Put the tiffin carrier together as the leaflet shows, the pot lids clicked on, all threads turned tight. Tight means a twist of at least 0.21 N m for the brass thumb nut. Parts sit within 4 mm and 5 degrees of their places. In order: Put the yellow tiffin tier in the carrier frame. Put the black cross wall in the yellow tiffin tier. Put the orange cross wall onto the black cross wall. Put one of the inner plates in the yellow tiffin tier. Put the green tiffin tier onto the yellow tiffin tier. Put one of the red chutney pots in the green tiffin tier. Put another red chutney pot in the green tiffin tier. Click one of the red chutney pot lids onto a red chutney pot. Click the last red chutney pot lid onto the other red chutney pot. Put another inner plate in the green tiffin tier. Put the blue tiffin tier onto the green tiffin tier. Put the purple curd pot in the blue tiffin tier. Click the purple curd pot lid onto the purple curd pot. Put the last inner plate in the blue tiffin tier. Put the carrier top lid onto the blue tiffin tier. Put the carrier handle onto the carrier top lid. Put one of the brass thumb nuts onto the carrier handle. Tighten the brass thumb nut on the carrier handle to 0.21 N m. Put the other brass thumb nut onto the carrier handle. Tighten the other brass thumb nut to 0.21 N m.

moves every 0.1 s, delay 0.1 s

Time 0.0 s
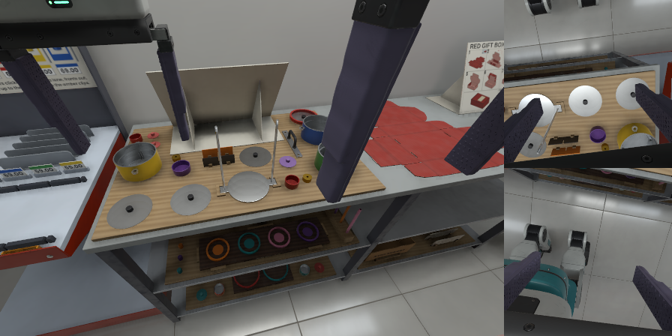C543 R533533282500600500597500523128e605485273 L458544312500600500403500477128e406488259 E487543

hold
R500497500 L500497500
R500490500e500491500 L500491500e500491500
R500482500e500482500 L500482500e500482500
R500477500e500478500 L500476500e500478500
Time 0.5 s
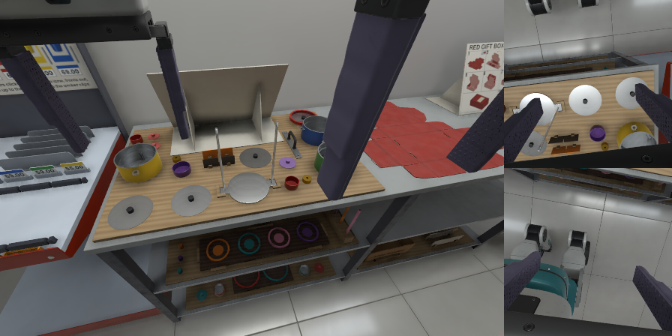C543 R533532282500600500597500523128e605485273 L458543312500600500403500477128e406488258 E487543

R500475500e499478500 L500474500e501478500
R500477500e499479500 L500477500e501478500
R500480500e500480500 L500480500e500479500
R500485500e501481500 L500486500e499481500
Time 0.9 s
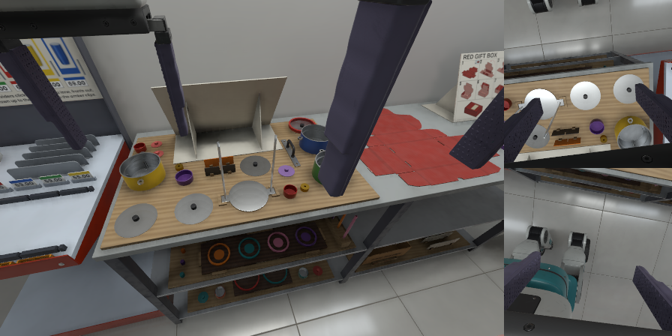C543 R533531282500600500597500523128e605486273 L458542312500600500403500477128e407489258 E487543

R500493500e502487500 L500493500e498488501
L500499500
hold
hold
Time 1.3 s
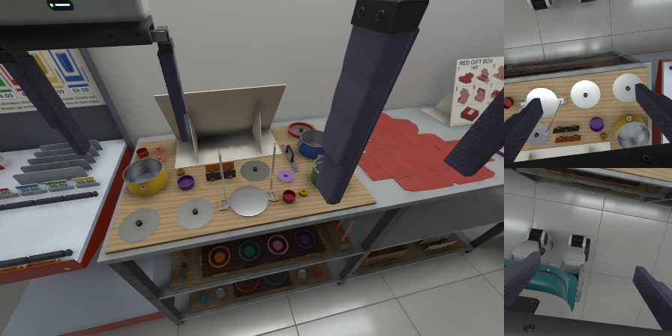C543 R533533282500600500597500523128e605485273 L458544312500600500403500477128e406489259 E487543

hold
hold
B500500495
B500500485
B500500473
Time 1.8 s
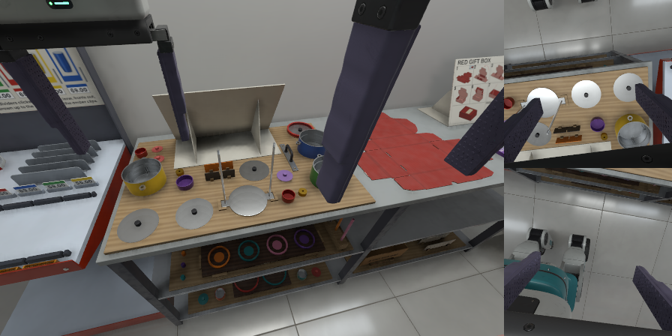C543 R533533282500600500597500523128e605485274 L458544312500600500403500477128e406489258 E487543

B500500462
R501500500 L501500500 B500500452
B500500443
L501500500 B500500435
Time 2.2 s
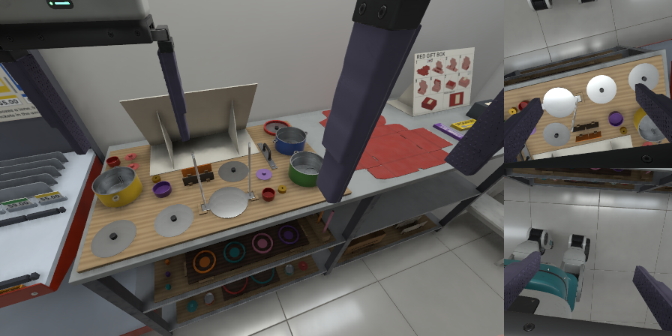C543 R533533282500600500597500523128e604485275 L458544312500600500403500477128e405489256 E487543

B500500430
L501499500 B500500426
B500500423
B500500422
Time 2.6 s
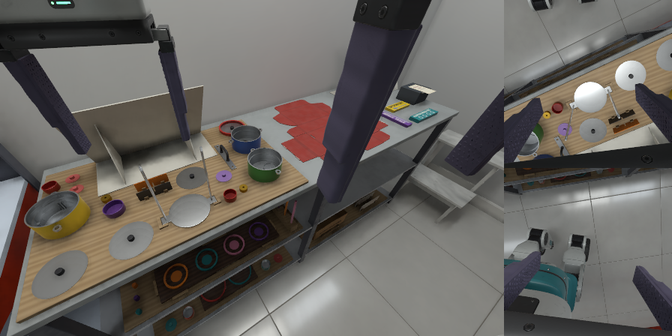C543 R533533282500600500597500523128e604485276 L458544312500600500403500477128e405489256 E487543

B500500424
L500500500 B500500427
B500500432
B500500438
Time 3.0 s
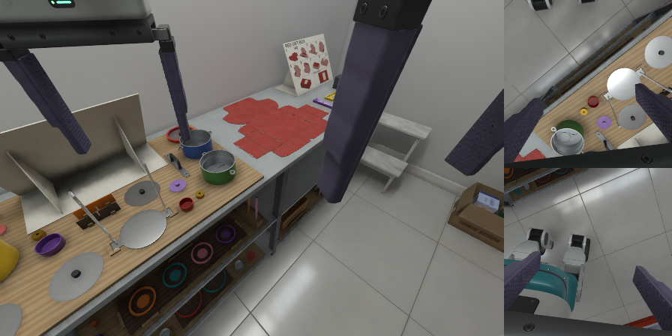C543 R533533282500600500597500523128e604485276 L458544312500600500403500477128e405488256 E487543

B500500446
L499500500 B500500455
B500500465
B500500477
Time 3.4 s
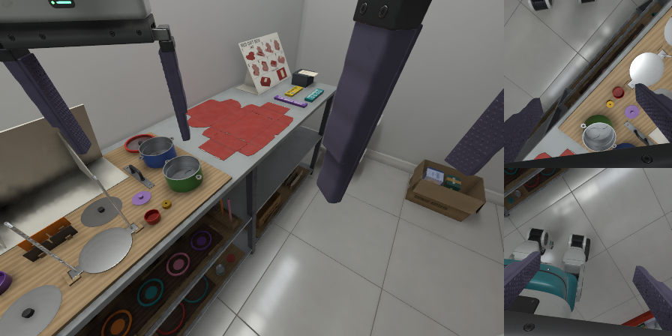C543 R533533282500600500597500523128e604485274 L458544312500600500403500477128e406488258 E487543

B500500489
R499500500 L499500500 B502500501
B508500514
L499501500 B515500528
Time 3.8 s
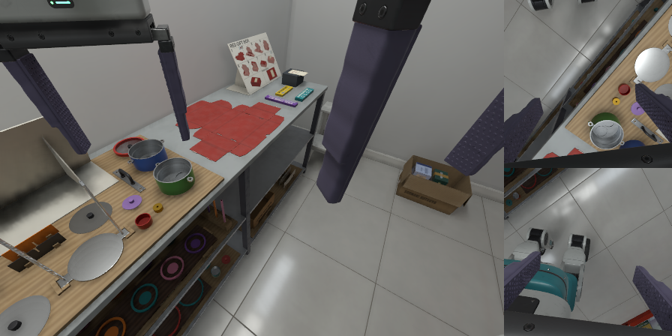C543 R533533282500600500597500523128e606485273 L458544312500600500403500477128e406489259 E487543

L498501501 B522501541
B529502552
R498500501 B534502561
B537502568
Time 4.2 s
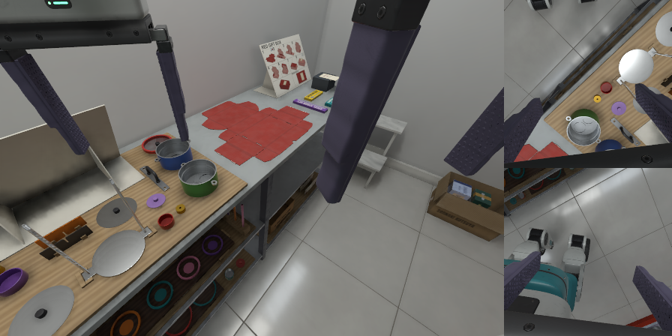C543 R533533282500600500597500523128e607485269 L458544312500600500403500477128e407489259 E487543

B539502572
L499500499 B540503574
B540503573
B538503569
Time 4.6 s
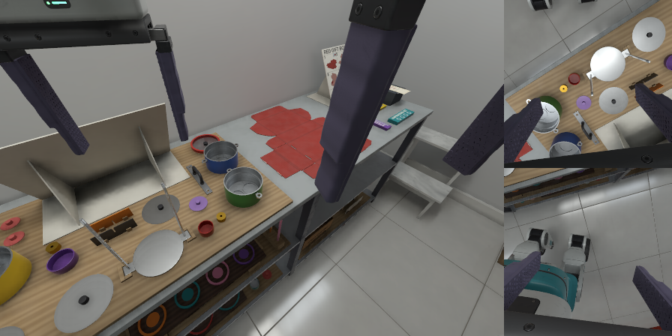C543 R533533282500600500597500523128e607485268 L457544312500600500403500477128e407489259 E487543

L500500500 B534502563
B529501555
B524501544
B517501532
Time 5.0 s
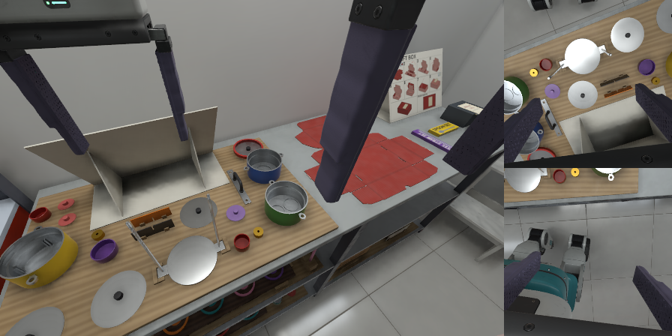C543 R533533282500600500597500523128e606485270 L457544312500600500403500477128e407489259 E487543

L501500500 B510500518
R501499498
L503499499
hold
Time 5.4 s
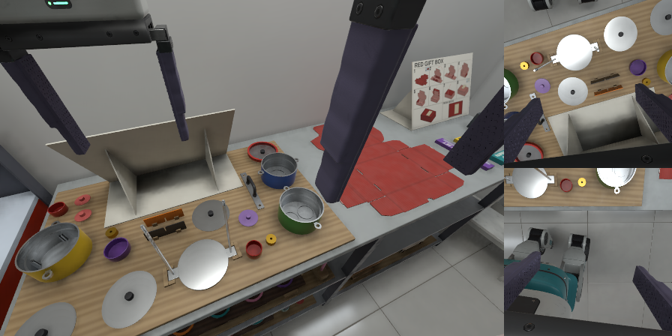C543 R533533282500600500597500523128e605485273 L458544312500600500403500477128e406489258 E487543

R500500500
hold
hold
hold
E506501
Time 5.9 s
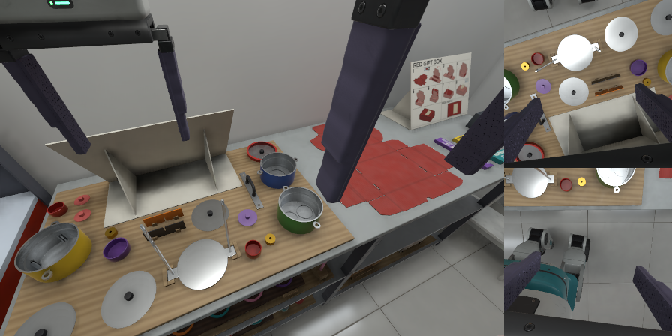C543 R533533282500600500597500523128e605485273 L458544312500600500403500477128e406489259 E487543

E527503
E557505
E582507
E590508
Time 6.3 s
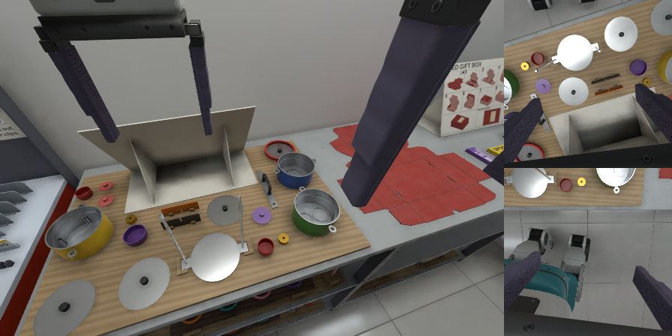C543 R540532277500600500600500509128e610485258 L470543317500600500400500491128e411488272 E495543

E575507
hold
hold
hold
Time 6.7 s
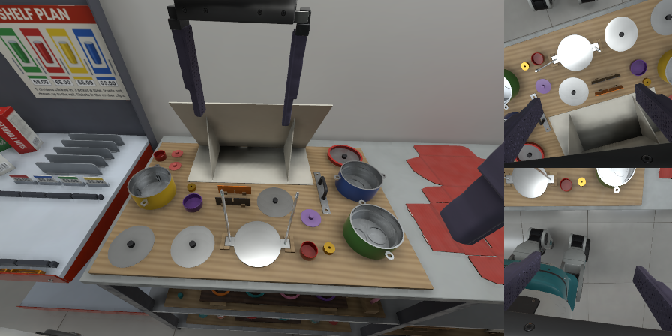C545 R553532263500600500598500479128e614484225 L497543322500600500402500521128e428488296 E512545

hold
hold
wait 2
R504507508 L497500510499490501500
R508516516500501500500 L493501520499479503500
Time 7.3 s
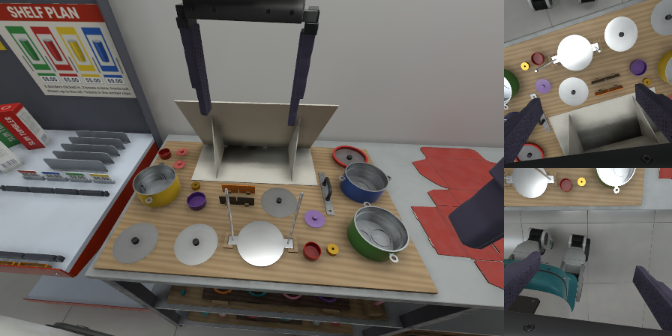C545 R553532263500600500598500478128e614484223 L499543323500600500402500520128e429488297 E513545

R513525526500503500500 L492502524498471503500
R516531532500503500500e507512512 L492501523497468503500
R518533535500503500500e506512513 L492501520496467503500
R518534536500504500500e505513515 L493501519497467503500
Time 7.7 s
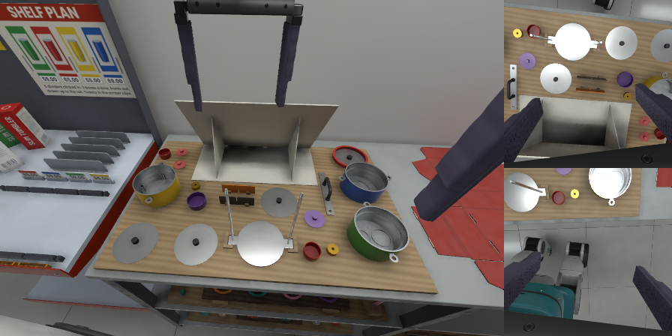C545 R559543275500600499597500474128e617488228 L495543333496600495403495476128e433489299 E513545

R518534536501505500500e504513516 L494501518497467503500
R518534536501505500500e503513516 L495500517496467502500
R518534536501505500500e502513517 L496500515495467501500
R518534536501505499500e500512518 L496501516496467500500
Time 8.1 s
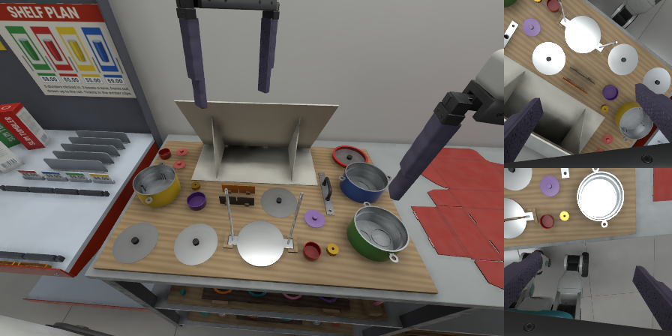C545 R567558290499600499595500467128e618494235 L492543340497599487427489433128e438490300 E513545

R517534535501505499500e499512519 L496501516496467500500
R516536534501505500500e499513519 L497500515496467499500
R515540530501505500500e499515518 L498500515496467499500
R513544525501504500500e499516517 L497501516496467498500
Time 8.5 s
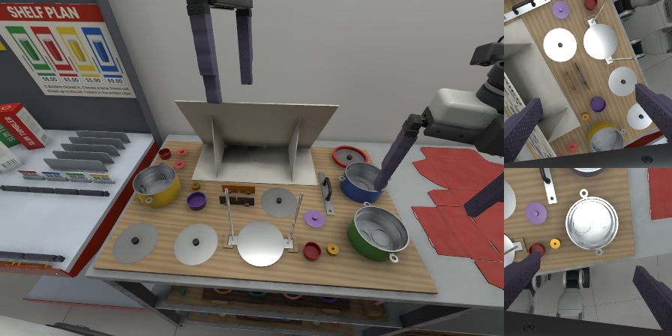C545 R575574305500600499592500460128e618500243 L491544347506598481469484406128e441493302 E513545

R509546519501504500500 L497500517496467498500
R505546513501503500500 L497500517497467497500
R503539507501502500500 L498501517497467497500
R501527503 L498500518497467496500
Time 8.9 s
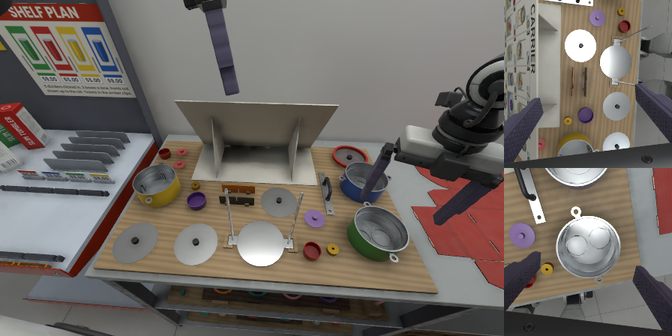C545 R578594312500600499590500456128e618507251 L490544354520596482517478404128e439496304 E513545

R500513500501501500500 L497500519498467496500e485497497
L496500520499467496500
R500500500 L496499522500467495500e479499497
L496500523500467495500e479500497
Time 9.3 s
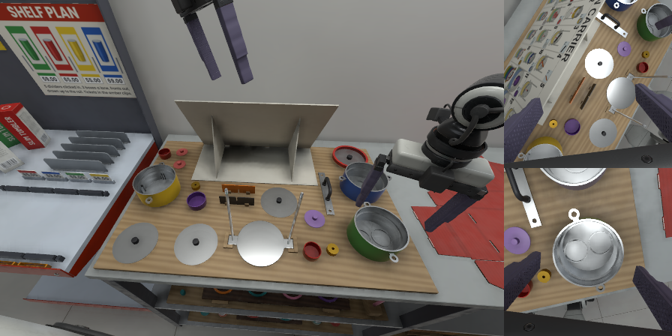C545 R579599312500600500589500455128e618510252 L489544363532594492560473424128e433495303 E513545

L495500525500467495500e481501497
L494500527501467496500e483502498
L493500527501471496500e489500498
L493500524501477497500
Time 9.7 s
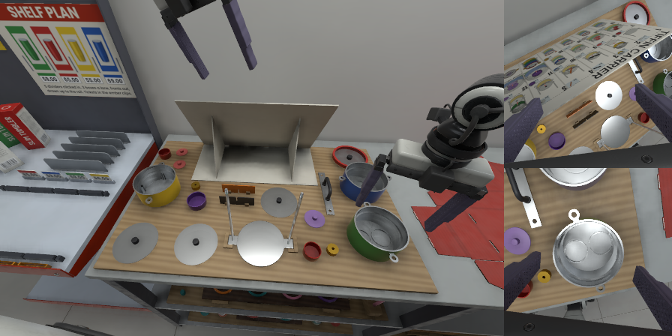C545 R579600313500600500589500455128e618511252 L486544374538592510587468461128e425496302 E513545

R500500500 L496500515501486498500
hold
hold
hold
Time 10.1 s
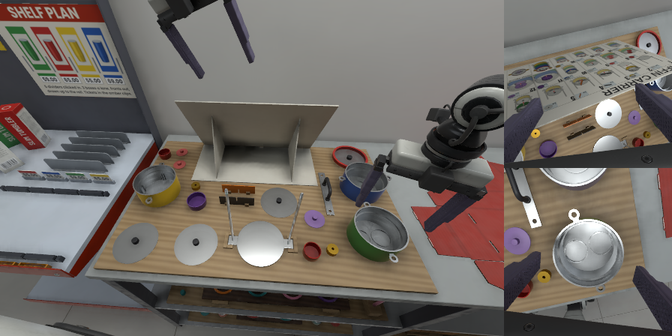C545 R579600313500600500589500455128e618511252 L485544379538591518591466476128e424496302 E513545

L490504495500500501500
L479507489499499502500e476504494
L466510484498498503500
L457514480497497505500
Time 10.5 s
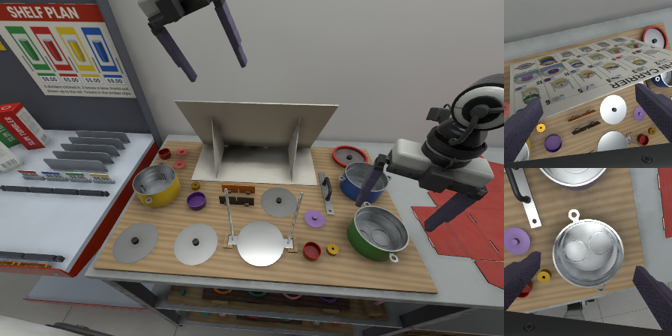C545 R579599313500600500589500455128e618510252 L479546376536592518592468478128e419496301 E513545

L454516478497496506500e462505485
L454517477496495507500e465508486
L454519478495495507500e469511487
L455522479495495508500e472514487
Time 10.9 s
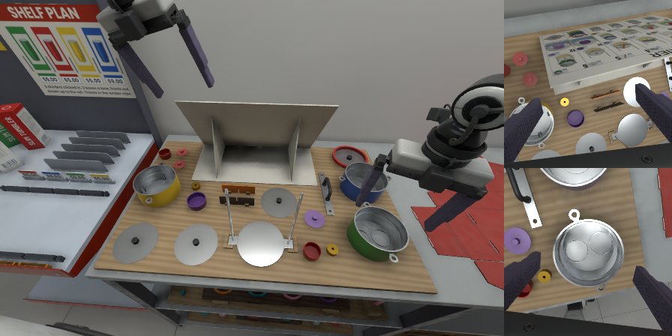C545 R579600313500600500589500455128e618511252 L459553367527595515596476485128e403498294 E513545

L457527480495495508500e476515489
L460531480494494508500e478518491
L464536483494494508500e481519493
L469541485495495507500e485519496
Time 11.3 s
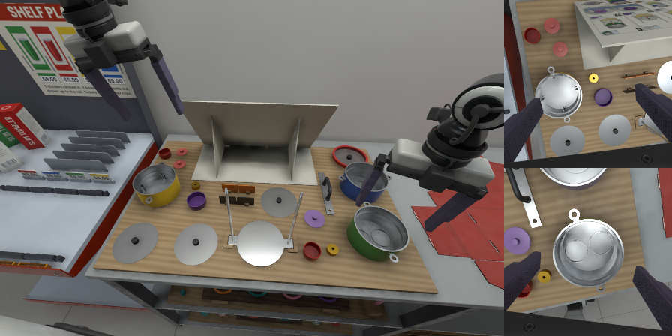C545 R579599313500600500589500455128e618510252 L438568357513599509599487496128e389507288 E513545

L475545487495495507500e489521499
L480548490495495507500
L486549493495496506500
L491548496496497504500e499520507
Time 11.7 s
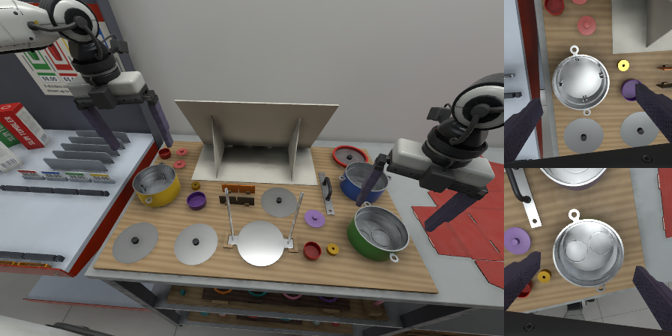C545 R579599313500600500589500455128e618510252 L430586353504600503600496503128e386514288 E513545

L495539497498498503500
L497528499
L499514500500499501500
hold
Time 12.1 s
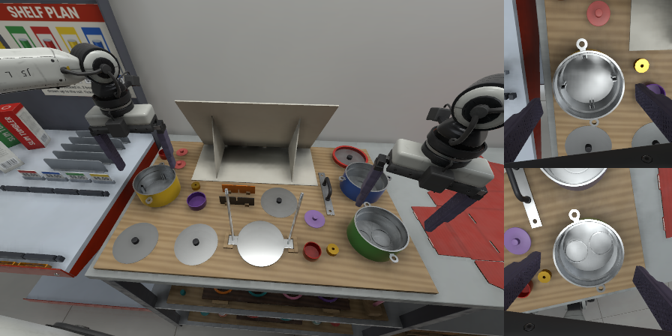C545 R579599313500600500589500455128e618510252 L428601352500600500600500506128e386520291 E513545

L501499500500500500500
hold
hold
hold
L500511501
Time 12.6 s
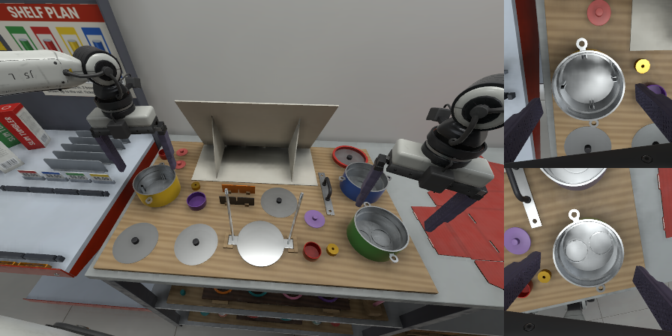C545 R579599313500600500589500455128e618510252 L428601352500600500600500506128e386521291 E513545

L500521501
L500525501
L500523501
L500519500
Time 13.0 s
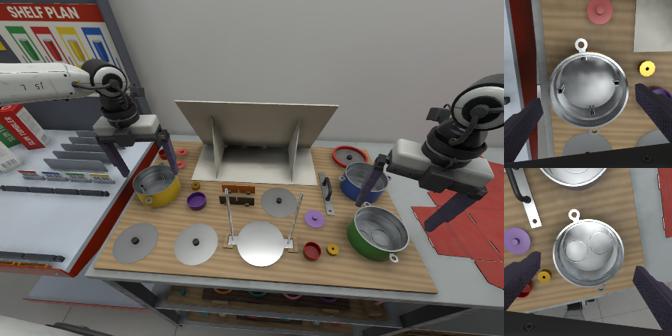C545 R579599313500600500589500455128e618510252 L428610352500600500600500506128e387524293 E513545

L500516500
L500514500
L500513500
L500508500
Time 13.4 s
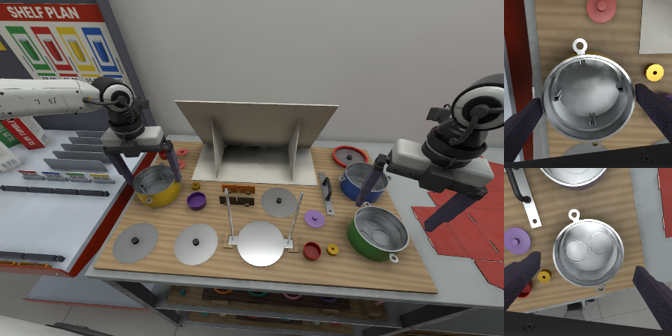C545 R579599313500600500589500455128e618510252 L428616352500600500600500506128e387526294 E513545

hold
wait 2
L500500500500500500482
hold
hold
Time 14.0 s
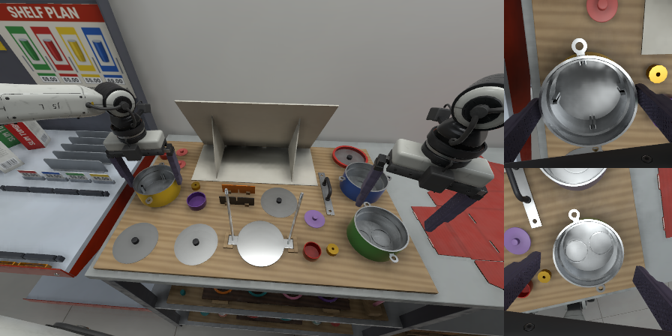C545 R579599313500600500589500455128e618510252 L428618352500600500600500506128e387526294 E513545

hold
hold
hold
L500495500
L500487500
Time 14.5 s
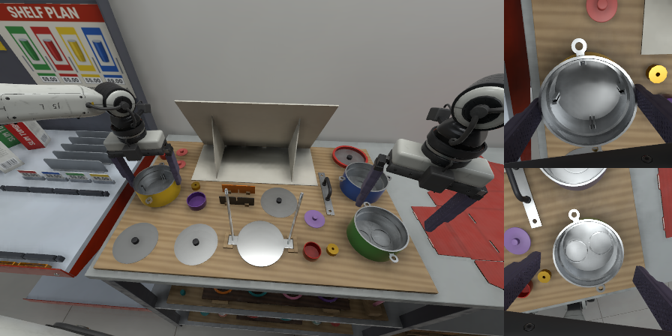C545 R579599313500600500589500455128e618510252 L428618352499600500600501506122e387526294 E513545

L501473500500503499500e498489496
L502460499500508500500
L505451498500512500500
L510449495500515500500
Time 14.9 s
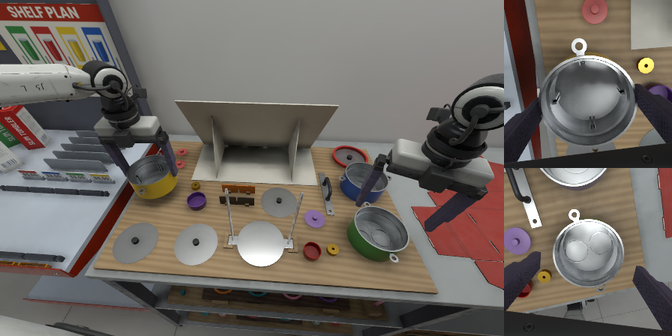C545 R579599313500600500589500455128e618510252 L429605352500600500600500498122e386523292 E513545

L515449492500518500500
L521451489500520500500
L526456486500522500500e508481501
L532461483500523500500e511481503
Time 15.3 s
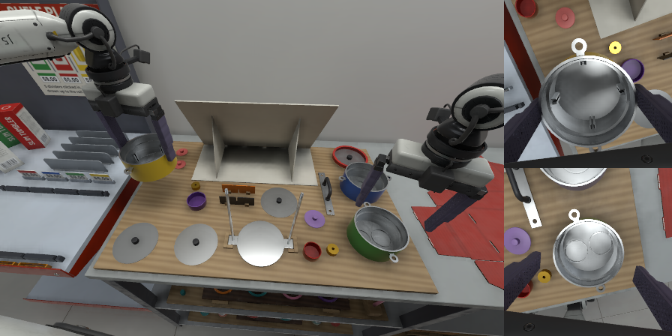C545 R579599313500600500589500455128e618511252 L436583348500600500596500470122e387516290 E513545

L537466480500524500500e514483505
L540472478500525500500e516484507
L542477477500526500500e518485508
L544482476500526500500e521486510
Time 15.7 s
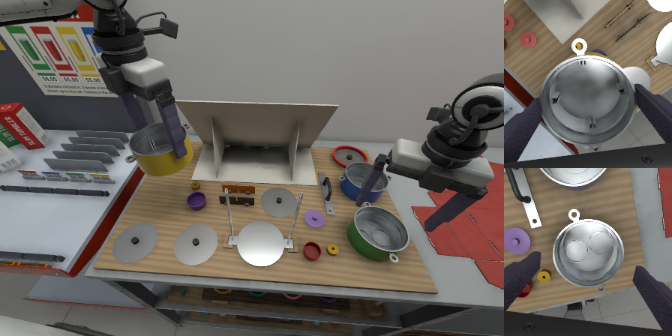C545 R579599313500600500589500455128e618511252 L452570339500600501578501437122e392508292 E513545

L545485476499526500500e523487510
L546486476499526500500e526487511
L546486475500525499500e528487510
L546486475500524499500e529487509
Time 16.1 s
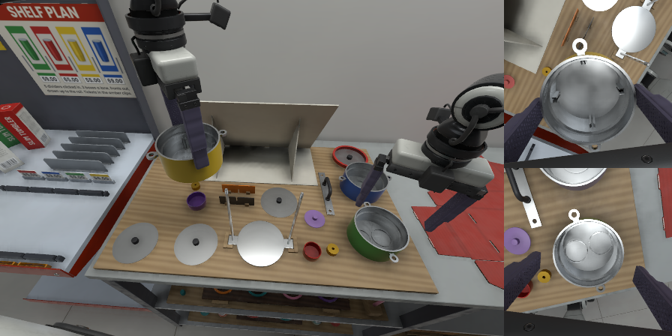C545 R579599313500600500589500455128e618510252 L472563328499600500547501412122e403502297 E513545

L545485475500523499500
L546486476500522500500
L546490476500520500500
L545496475500518499500
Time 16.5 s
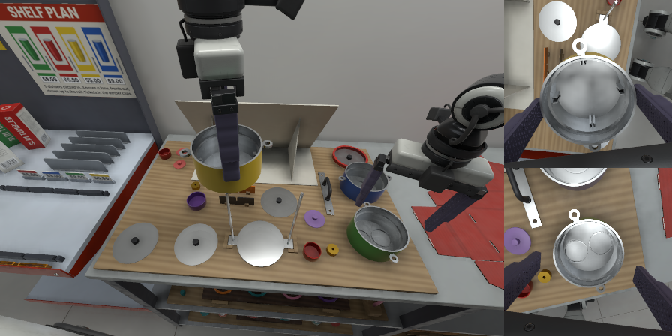C545 R579599313500600500589500455128e618510252 L492557318499600501514501401122e417497301 E513545

L536512480500515499500
L521533489500511500500e517508508
L509541496499506500500
L502534499
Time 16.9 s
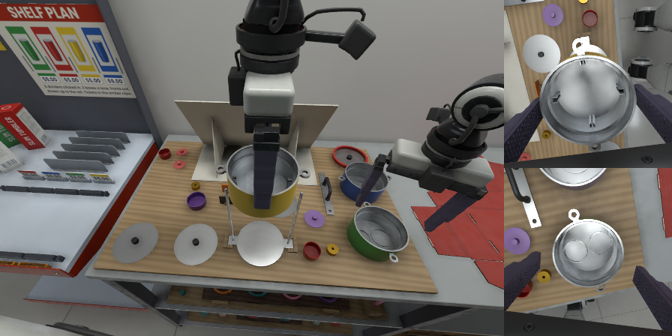C545 R579599313500600500589500455128e618510252 L505566310499600501494501400122e430497304 E513545

L500521499
L500508500
L499501500
hold
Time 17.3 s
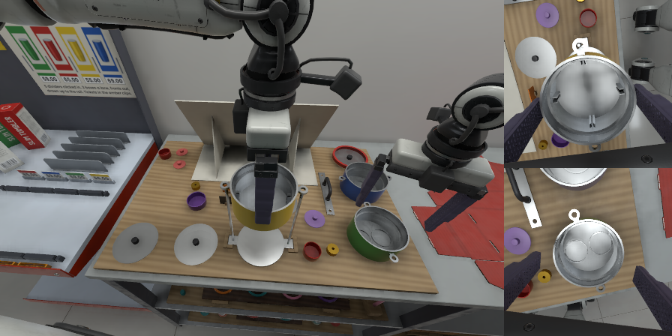C545 R579599313500600500589500455128e618510252 L506574310500600500493500400122e431501306 E513545

hold
L500499500
L500500500
L501503501
L501507501
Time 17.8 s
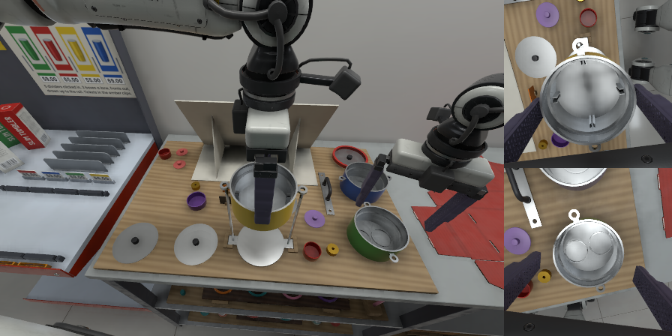C545 R579599313500600500589500455128e618510252 L506574310500600500493500400122e431501306 E513545

L501509500
L500509500
L500509500
L500510500
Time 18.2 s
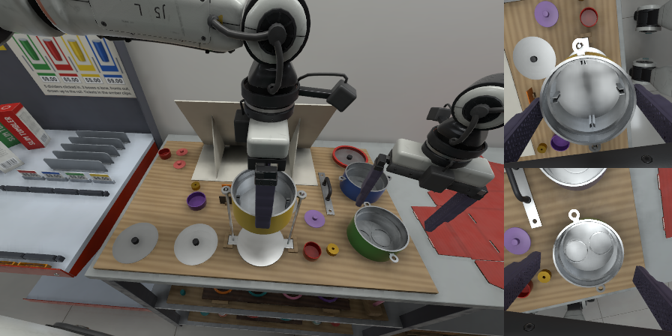C545 R579599313500600500589500455128e618510252 L506578311500600500493500400122e431503307 E513545

L500518499
L500527499
L500533500e502513506
L500536500e503513506
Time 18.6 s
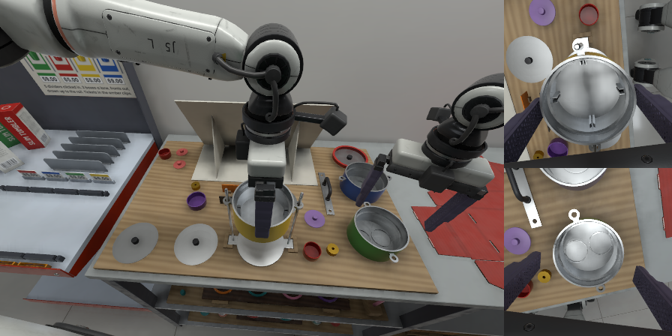C545 R579599313500600500589500455128e618510252 L506588310500600500493500400122e432506309 E513545

L500537500e504515506
L500537500e504517506
L500535500e505518506
L500532500e504516505
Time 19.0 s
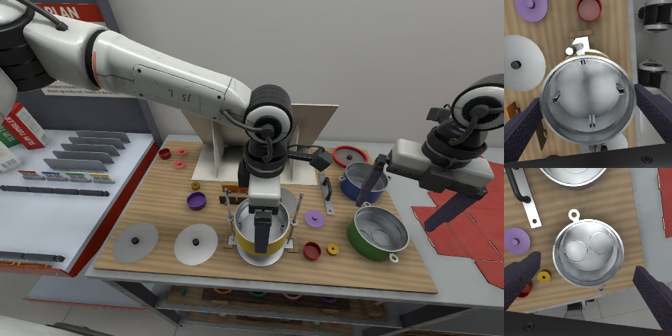C545 R579599313500600500589500455128e618510252 L506605310500600500493500400122e434513312 E513545

L500523500e504510503
L500514500
L500509500
L500508500
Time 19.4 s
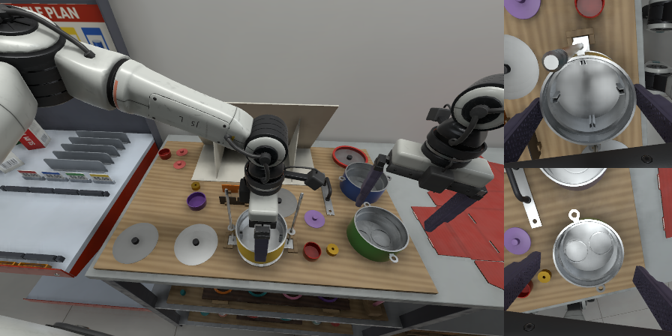C545 R579600313500600500589500455128e618511252 L506614310500600500493500400122e436519313 E513545

L500504500
hold
hold
L500500500500500500510
hold
